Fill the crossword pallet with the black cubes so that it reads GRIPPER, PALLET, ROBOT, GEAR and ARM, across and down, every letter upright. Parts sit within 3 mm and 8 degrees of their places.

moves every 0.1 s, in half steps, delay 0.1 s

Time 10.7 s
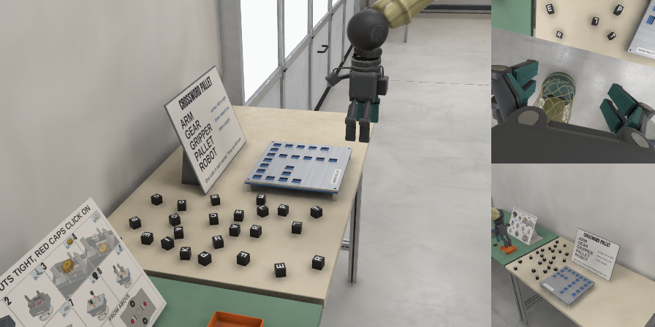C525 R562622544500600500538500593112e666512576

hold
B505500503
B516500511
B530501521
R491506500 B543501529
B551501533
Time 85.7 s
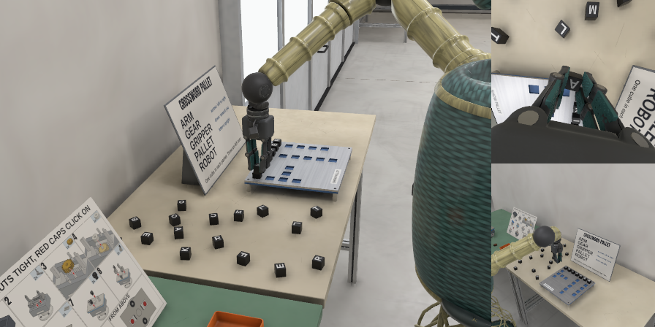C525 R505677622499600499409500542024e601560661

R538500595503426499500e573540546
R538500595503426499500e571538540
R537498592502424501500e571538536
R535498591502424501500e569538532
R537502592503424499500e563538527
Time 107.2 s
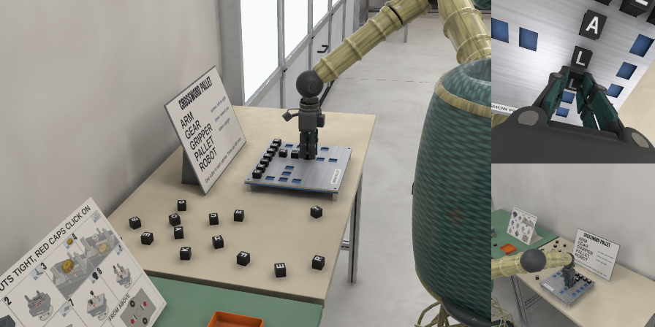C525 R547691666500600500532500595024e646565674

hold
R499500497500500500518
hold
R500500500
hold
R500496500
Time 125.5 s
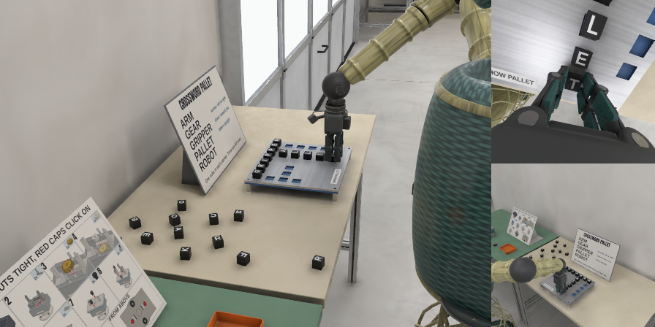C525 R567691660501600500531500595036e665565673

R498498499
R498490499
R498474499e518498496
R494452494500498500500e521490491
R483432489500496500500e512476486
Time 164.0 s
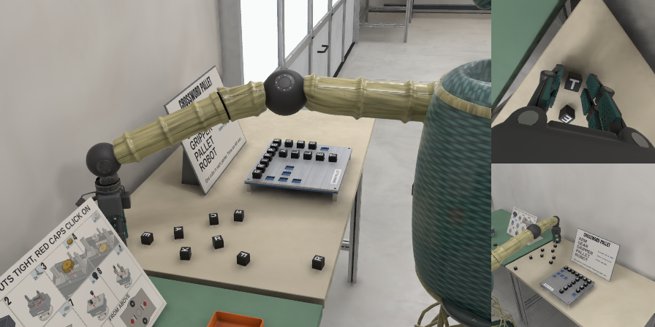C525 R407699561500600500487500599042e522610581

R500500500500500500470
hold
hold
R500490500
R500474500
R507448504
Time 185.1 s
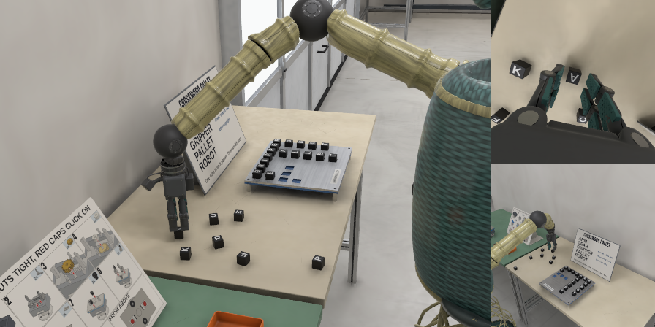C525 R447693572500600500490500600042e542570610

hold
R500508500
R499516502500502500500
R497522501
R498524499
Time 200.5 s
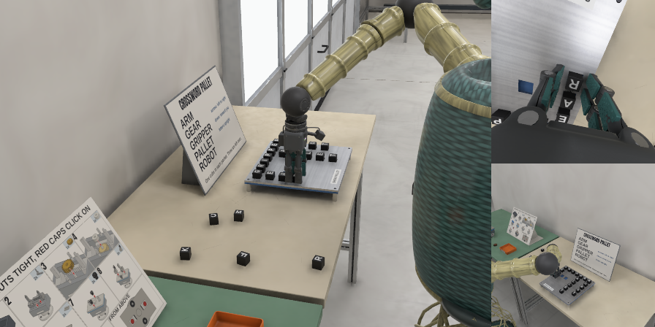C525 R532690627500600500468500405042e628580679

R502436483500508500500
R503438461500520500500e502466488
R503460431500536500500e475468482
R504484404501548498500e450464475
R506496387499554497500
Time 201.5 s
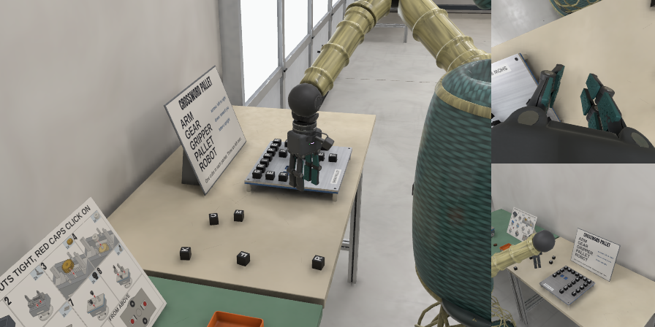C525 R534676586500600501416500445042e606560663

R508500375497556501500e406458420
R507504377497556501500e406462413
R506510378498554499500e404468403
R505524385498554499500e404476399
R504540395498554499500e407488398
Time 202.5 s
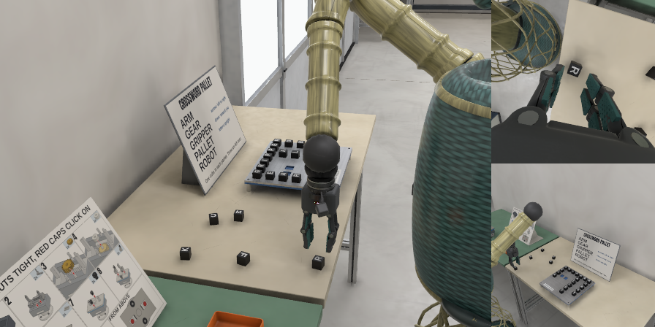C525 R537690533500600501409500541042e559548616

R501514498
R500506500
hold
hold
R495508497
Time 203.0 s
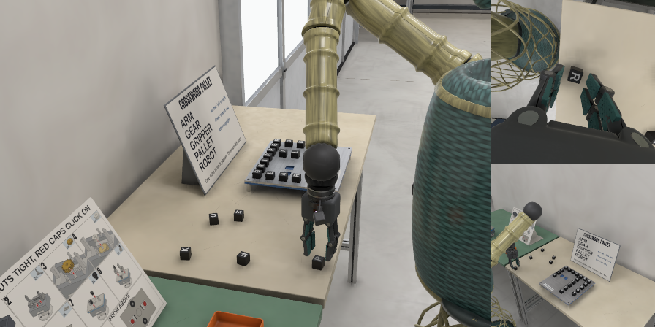C525 R537694532500600500411500546042e557549614

R494520494500502500500
R496526495e481516490
R499524497e484516492
R500518500e489512494
R500510500e495506497
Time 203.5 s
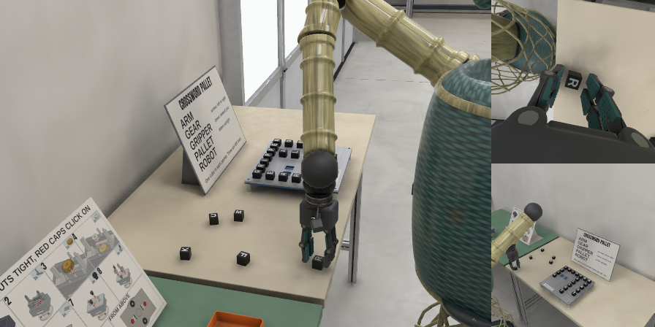C525 R536698531501600500412500547042e553552611

Re498502499
hold
hold
R500500500500500500460
R500500500500500500460
R500500500500500500460
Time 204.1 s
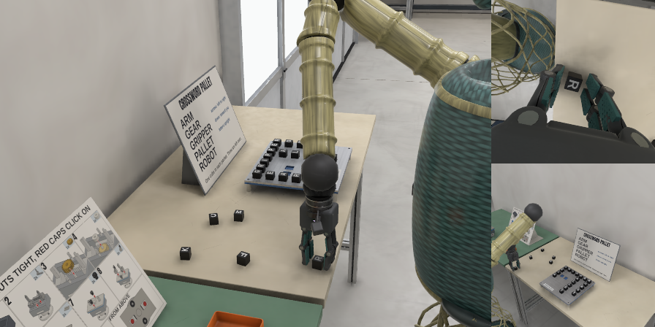C525 R536700531500600500412500547042e552553611

R500500500500500500474
hold
hold
R500490500
R500472500
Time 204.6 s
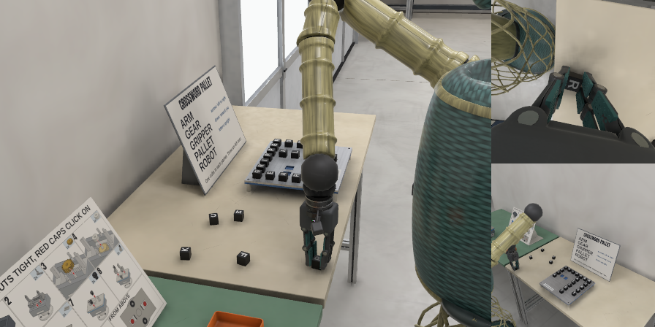C525 R536700531500600500412500547024e552553611

R501444507e539468525
R500414521e564458546
R496408546500498500500e583460569
R492424578500496500500e593476588
R490452604500496500500e594496600
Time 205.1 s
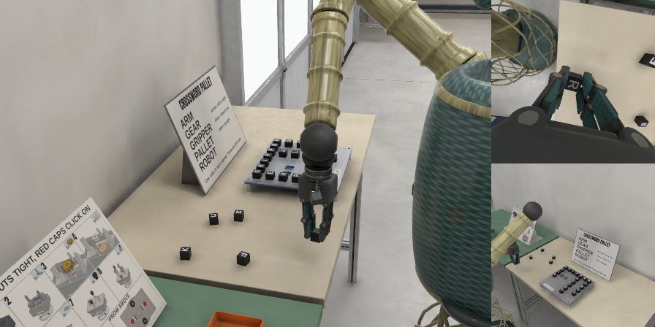C525 R536681538500600500411500546024e566544621

R488478620500496500500e590512596
R487496627502494501500e584524593
R486500628503494499500e584528586
R486502628503496499500e584528577
R486502628502496501500e586530569
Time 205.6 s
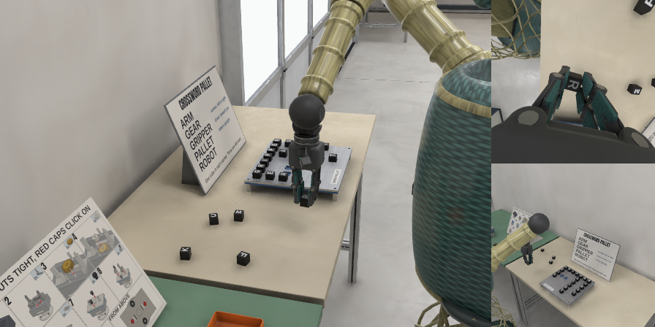C525 R532676571500600499409501542024e591548647

R486500628502494501500e584532563
R487500629e580530554
R487502631503496499500e575530547
R485502630503494499500e569532541
R486502628e562532537
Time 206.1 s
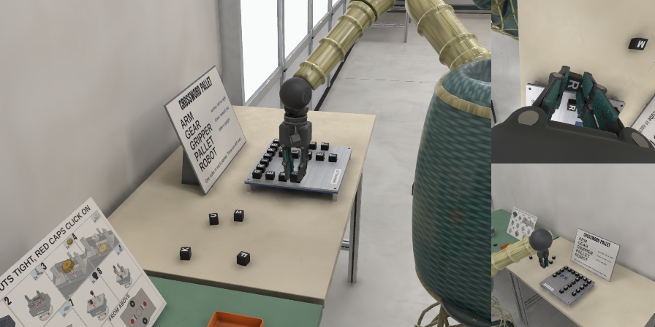C525 R529676606500600499407501538024e613557664

R488504625504496502500e555532532
R490512612504494502500e543530525
R490524595503494499500e525530520
R492532570503496499500e510528515
R493536546502496501500
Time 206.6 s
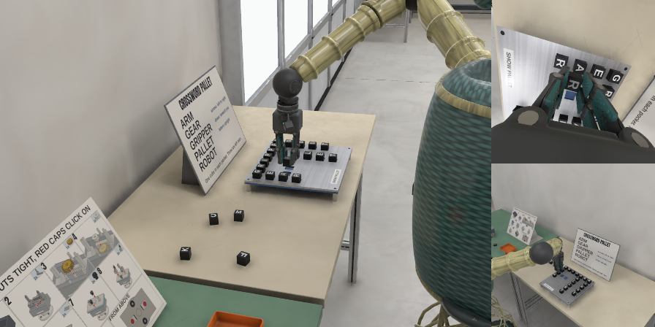C525 R527680636500600499406500533024e627566673

R496532525
R499524511
R499516502
R499508497
hold
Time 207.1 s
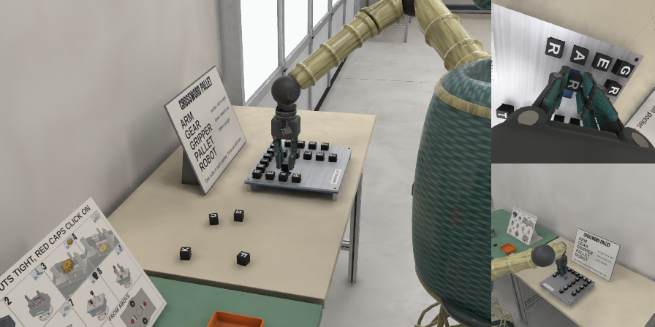C525 R526687641500600500405500532024e626570674

R500500500
R500500500
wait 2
R501506498
R504512497
R504514497
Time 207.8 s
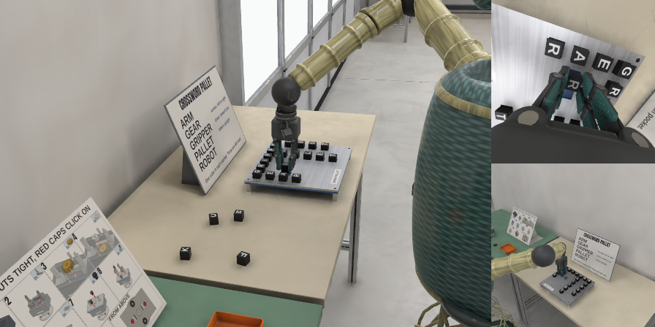C525 R526688641500600500405500532024e626571674

R503514499
R500512500
R498510499
hold
hold
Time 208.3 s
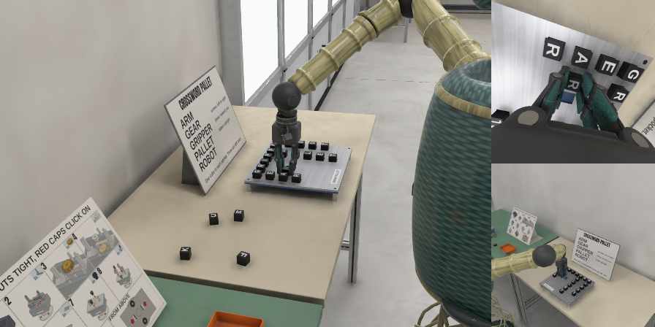C525 R526691640500600500405500532024e625572675

R500502500500500500518
hold
hold
hold
R501496498
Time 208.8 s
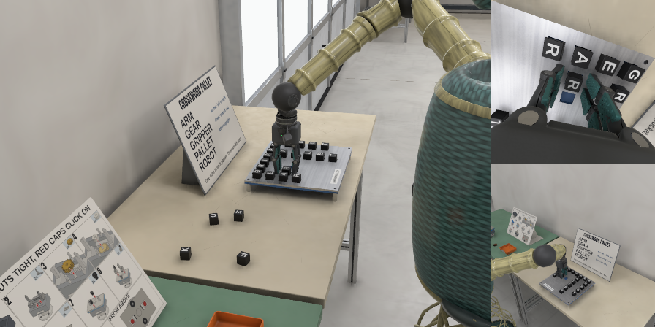C525 R526691641500600500405500532042e624572675

R501482498e510500503
R499462497
R490440488500508500500
R479430471500520500500
R459448446501540498500e456462472
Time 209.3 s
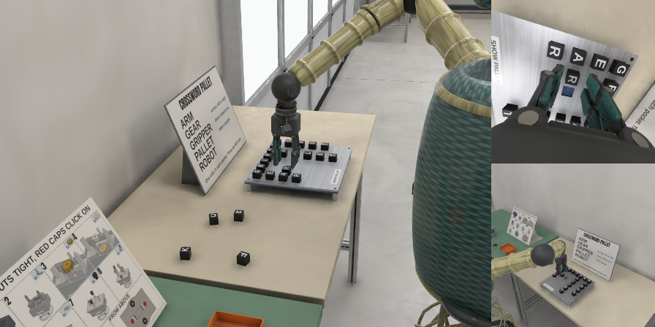C525 R525682639499600500407499536042e627569674

R443476424499558497500
R429496408498566499500
R422500399500570500500e385460436
R422502395500570500500e383468431
R421508397498570499500e386474425
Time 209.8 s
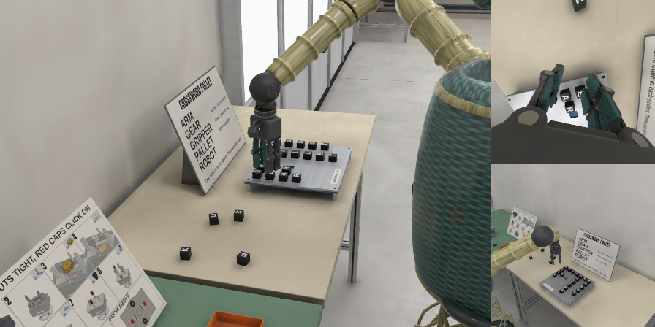C525 R508677616500600501441500581042e605558661

R426528406497570501500e389484423
R433546414499570502500e394496423
R448554431499568502500e409502429
R463554451499564502500e427506441
R480546474499548502500
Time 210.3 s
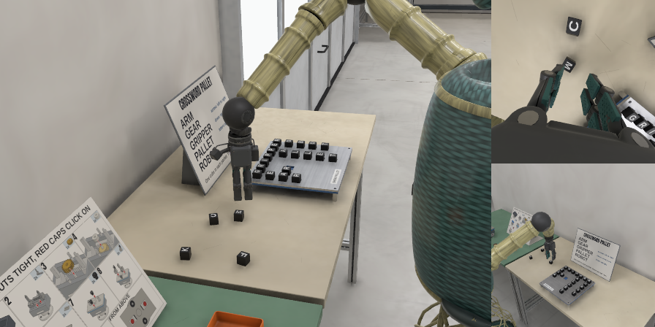C525 R490687594500600500502500600042e575554640

R490534488499530502500
R499522497
R501510498500504500500
hold
hold
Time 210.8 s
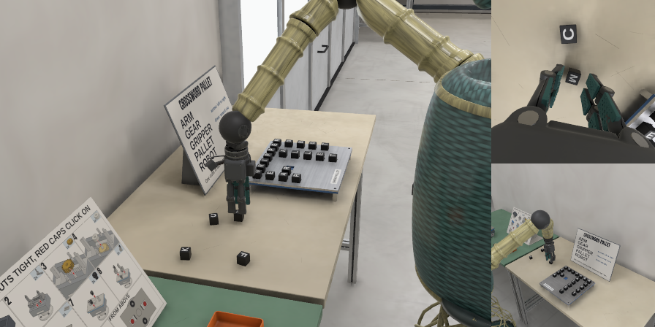C525 R488693591500600500522500598042e567555634

hold
R501510498
R501520498500502500500
R501526498
R500524500
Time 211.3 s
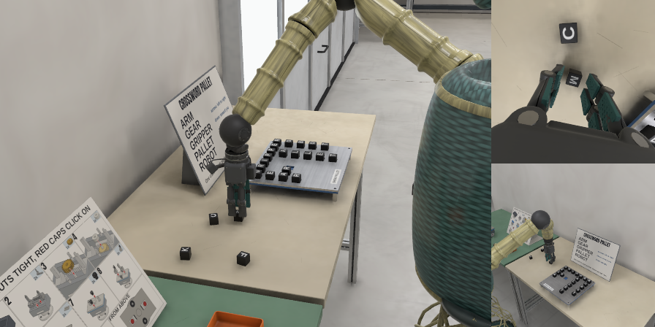C525 R488696591500600500523500597042e566556633

R500518500
R500510500
hold
hold
hold
R500500500500500500460
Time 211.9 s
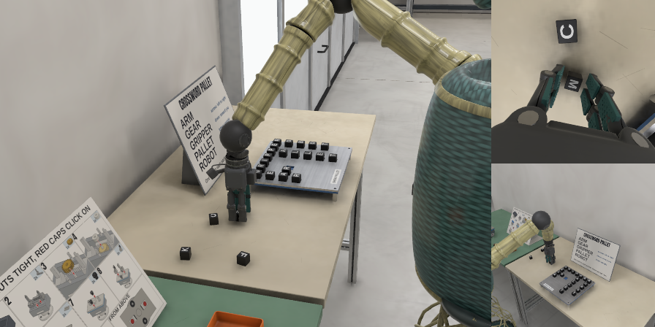C525 R489700591500600500523500597042e564558633

R500500500500500500460
R500500500500500500461
hold
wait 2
R499490497
R501476498e514492508
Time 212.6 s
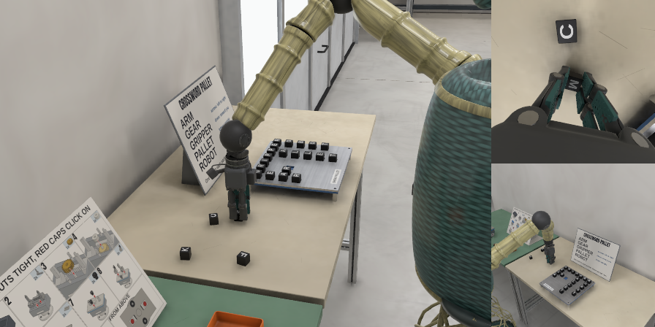C525 R489700591500600500523500597024e564558633

R504448505500498500500e531480514
R510420515500492500500e550464520
R521408532500478500500e569464537
R535418553500462500500e585478557
R551446575500450500500e593496572
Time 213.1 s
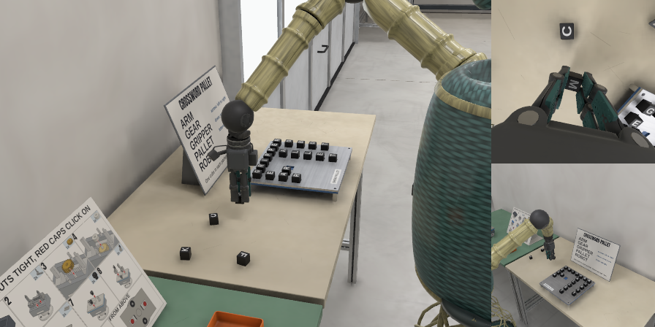C525 R491684594500600501515500599024e575551637

R563474590500444500500e596514579
R567492599501442498500e598526580
R567500599501442498500e597530572
R567500599501442498500e600532567
R569500600503442499500e603536562
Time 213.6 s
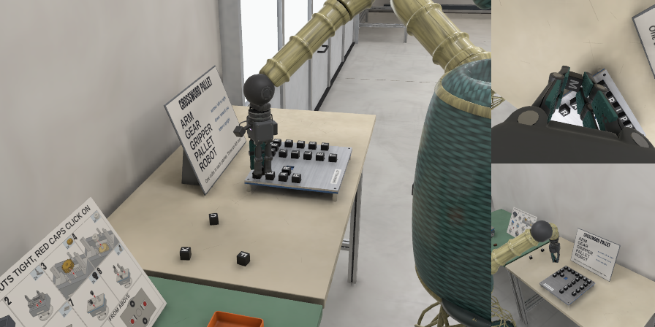C525 R507677618499600500465500594024e602555658

R568504598502442501500e602538555
R564508593500442500500e595538546
R554516581501444498500e579540538
R543526564503444499500e559538529
R530532546503448499500e538536523
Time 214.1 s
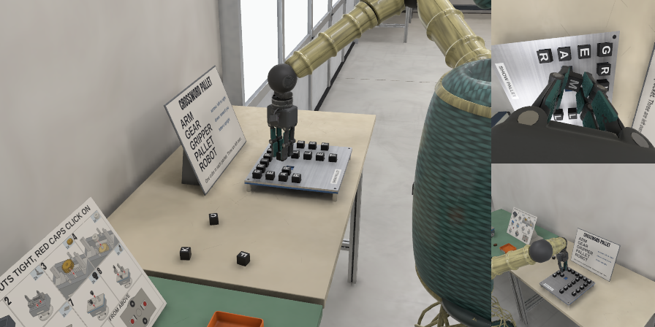C525 R525678643499600499421500562024e628565672

R519530528503456499500e521528516
R509526514502472501500
R503520504500488500500
R500512500500496500500
R501506498
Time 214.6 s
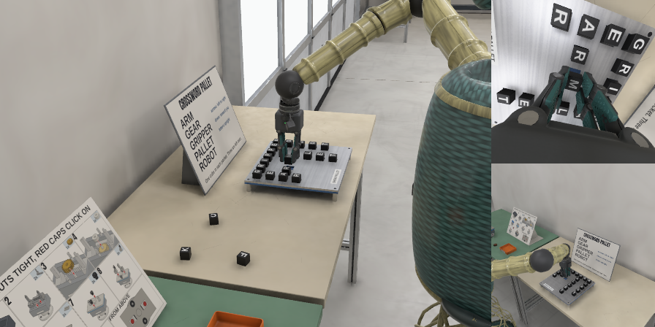C525 R530686651500600500405500532024e633572676

R501502498
hold
hold
R499508497
R502516496
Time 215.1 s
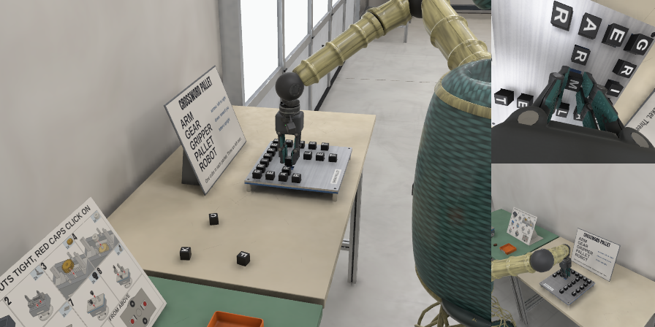C525 R530687651500600500405500532024e633573676

R502518496
R501514498
R501512498
R499510497
R498506499
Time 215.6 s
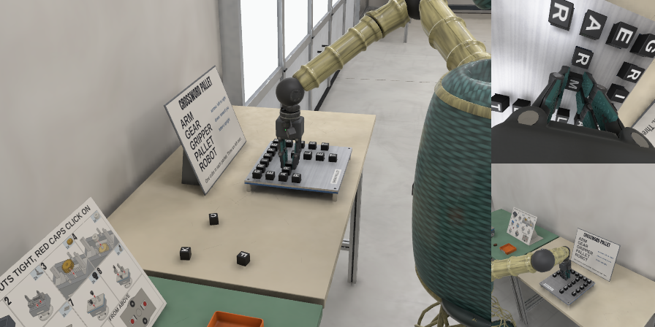C525 R530691650500600500405500532024e632574677

hold
hold
R500506500500500500518
hold
hold
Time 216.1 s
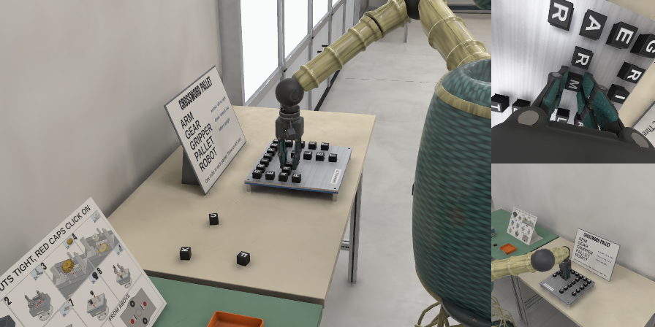C525 R530692650500600500405501532034e631574677

hold
R501486498
R501470498e515496501
R502444496
R504414493
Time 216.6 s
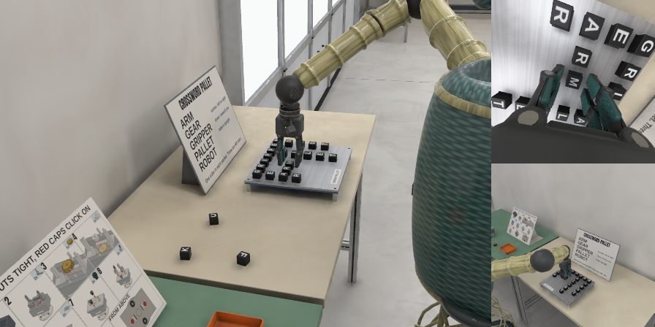C525 R530688650500600500405500532042e632573677

R512394477e542458486
R527390453e549460485
R541412431e547462484
R553444413e537468486
R558474404e526476489
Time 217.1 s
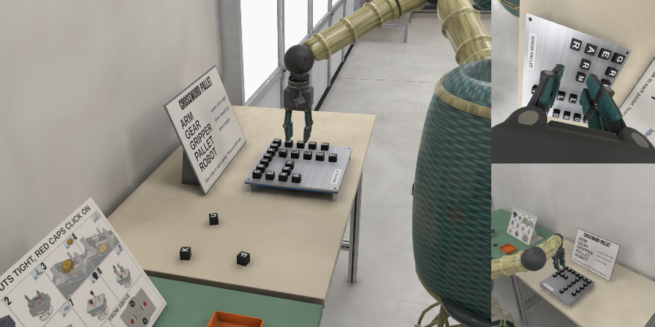C525 R537663639499600500405499532042e644563673

R556492408e516480491
R549500422e509484491
R537502440e506490494
R523502460
R511502479
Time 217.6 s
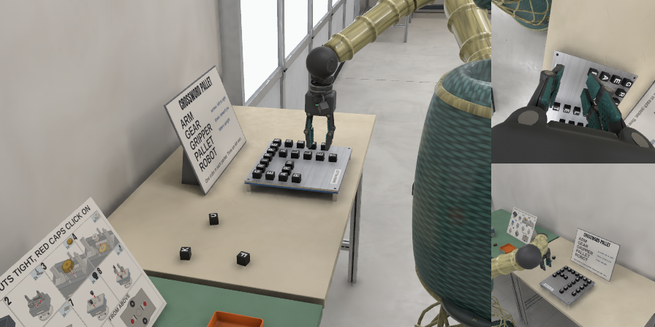C525 R549660619500600500405499532042e649558671

R505500491
hold
hold
hold
hold
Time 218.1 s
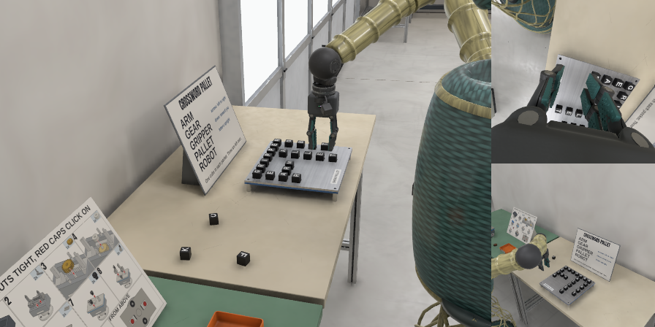C525 R550661617500600500405500532042e649558670

hold
hold
hold
hold
hold
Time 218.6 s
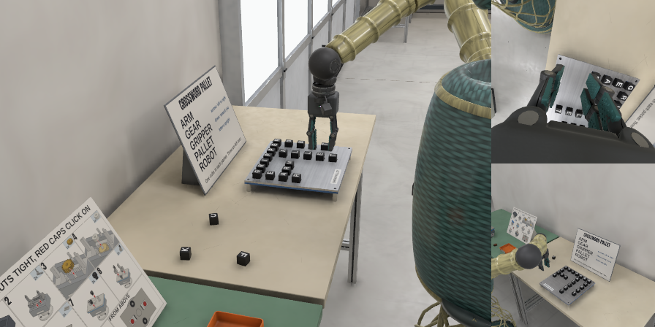C525 R550661617500600500405500532042e649558670

done
